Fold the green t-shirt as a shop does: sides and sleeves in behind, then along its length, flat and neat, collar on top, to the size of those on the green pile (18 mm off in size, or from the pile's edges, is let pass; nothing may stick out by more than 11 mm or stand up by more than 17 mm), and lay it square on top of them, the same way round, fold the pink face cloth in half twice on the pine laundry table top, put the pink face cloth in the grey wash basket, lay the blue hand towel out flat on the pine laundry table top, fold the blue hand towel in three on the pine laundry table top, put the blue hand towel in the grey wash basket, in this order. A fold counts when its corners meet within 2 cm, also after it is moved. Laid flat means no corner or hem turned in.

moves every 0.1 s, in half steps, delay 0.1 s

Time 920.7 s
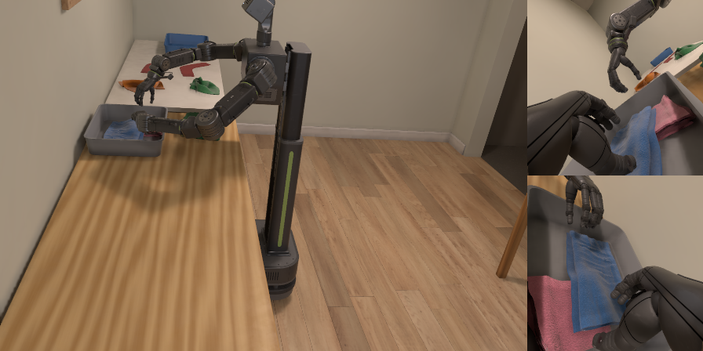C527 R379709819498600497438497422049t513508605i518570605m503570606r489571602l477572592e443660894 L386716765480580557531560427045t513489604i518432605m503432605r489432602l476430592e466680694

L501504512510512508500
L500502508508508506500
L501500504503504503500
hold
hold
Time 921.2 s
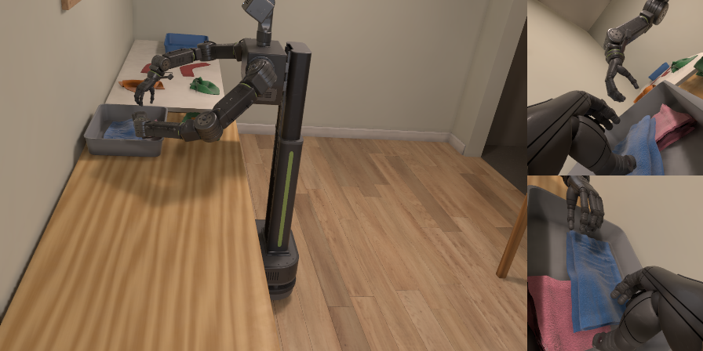C527 R379709819498600497438497422049t513508605i518570605m503570606r489571602l477572592e443660894 L385717768481574564521567429045t513489604i518432605m503432605r489432602l476430592e465684699

R499498506t500499500i500501500m500501500l500501500 L499492496495496497500t500501500
R495498514r500501500 L498484490489492496500i500499500m500499500r500499500l501499500
R492498520500502500500i500501500 L494476485486488495500
R493498522t500499500i500502500m500501500r500502500l500501500 L496474482485486495500t500502500i500498500r500498500l500499500
R491498525t500499500r500501500 L493472479484484494500m500499500l500499500
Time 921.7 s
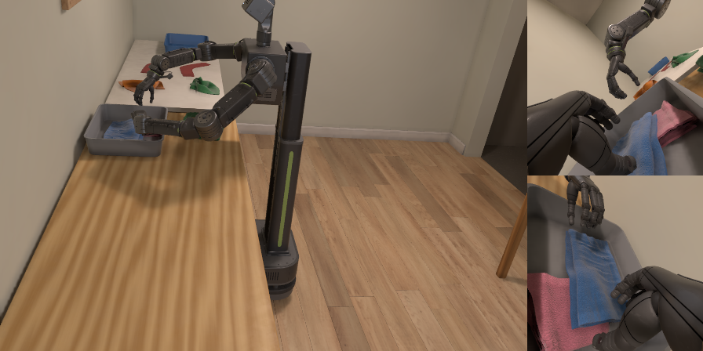C527 R378709821498600497438497422051t513508605i518571605m503571606r489571602l477573592e443659895 L384715766480578559526563426046t513490604i518431605m503431605r489431602l477429592e465681697

R488500528500502500500t500498500m500502500r500502500l500501500 L494472475482482494500t500502500i500498500m500498500r500498500l500498500
R485500532i500501500r500501500 L493474469480480492500
R486500534500504502500t500498500i500502500m500502500r500502500l500501500 L492476465479480491500t500502500i500498500m500498500r500498500l500498500
R483498541 L490482459479478489500
R482498543t500497500i500502500m500502500r500502500l500502499 L491486455478478487500t500502500i500498500m501498500r500498500l500499500
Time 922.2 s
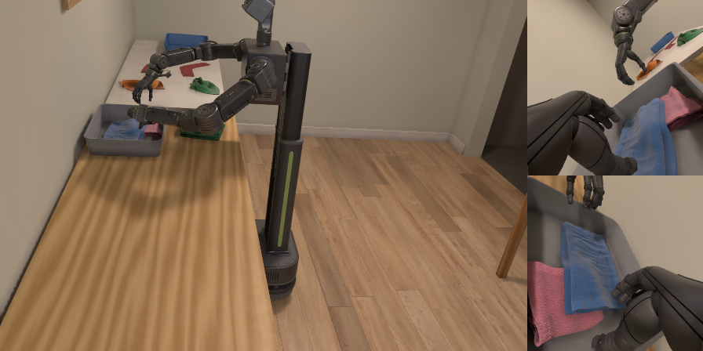C527 R375709827498600497436497423055t513506605i518573606m503573606r489573602l477575592e445659897 L382710760477587544540550423050t513492604i518429605m503429605r489429602l477426592e465671689

R481500548500502500500t500498500e503494505 L492492448478476485500t500503500i500498500m501498500r500498500l500499500
R481502550500504500500t500497500i500502500m500503500r500502500l500503499e504490507 L492494442478474485500m500498500l500499500
R479500552r500502500e506494507 L493496434480474484500t500503500i500497500m500497500r500497500l500498499e498440484
R480500554500504500500t500497500i500503500m500503500r500503500l500504498 L494498430480474484500i500498500r500498500
R480502554 L495498427482474484500t500503500i500497500m500497500r500497500l500497499
